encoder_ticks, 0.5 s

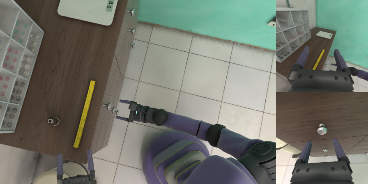R joints 26 0 -44 69 -152 15 -18, 433 109 75, 65 65 -39, 71 -70 0, 59. L joints 15 35 49 135 -96 75 -14, 356 274 429, 91 -41 -7, -42 -91 -5, 68. Torso joints 233. Camera 333 92 1098, 12 -8 -99, -53 -85 0
2347,2050,1552,2839,320,2222,1845,59,2219,2451,2609,3583,951,2898,1891,68,233

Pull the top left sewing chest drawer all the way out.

2405,2002,1535,2722,342,2180,1838,52,2219,2451,2608,3582,951,2898,1890,68,233
